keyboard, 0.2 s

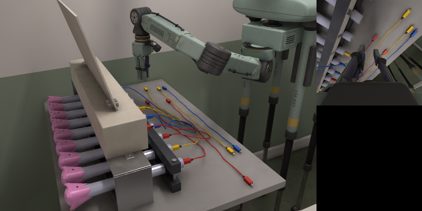R -77 445 1192, -1 100 -1, 55 1 83, 23. Base. Camera 600, -2 45 89, 100 4 0

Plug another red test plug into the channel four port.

> d5 f22 w11 e8
